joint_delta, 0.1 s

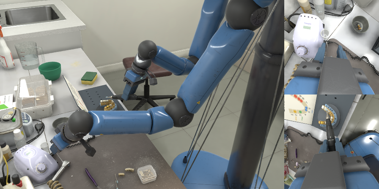R joints -41 11 114 -12 -106 66, 456 55 113, 37 6 -92, -46 -85 -25, 26. L joints 21 25 78 32 -78 -53, 670 322 60, 54 -34 -77, -53 -85 1, 40. Torso joints 612. Base. Camera 316 995 716, 7 -84 -53, -100 -8 -1

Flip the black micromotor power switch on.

R500500501499499500488 L505515469516486507500 B500500500
